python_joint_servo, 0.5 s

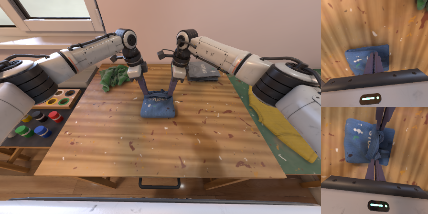R joints 83 9 -81 52 -93 86 -48, 593 -44 883, 0 16 -99, 100 0 0, 4. L joints 84 16 -82 57 89 -85 -50, 594 86 884, 0 -17 -98, 100 1 0, 3. Torso joints 340. Base. Camera 146 1 1304, 63 1 -77, 1 -100 0
right.servo_j([1.449, 0.164, -1.409, 0.909, -1.629, 1.499, -0.842])
right.gripper.move(0.004)
left.servo_j([1.460, 0.282, -1.438, 0.988, 1.560, -1.486, -0.870])
left.gripper.move(0.003)
torso.move(0.340)
base.move(0.000, 0.000, 0.000)

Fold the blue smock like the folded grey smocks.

right.servo_j([1.449, 0.184, -1.411, 0.947, -1.647, 1.470, -0.829])
right.gripper.move(0.015)
left.servo_j([1.460, 0.300, -1.440, 1.031, 1.534, -1.456, -0.850])
left.gripper.move(0.015)
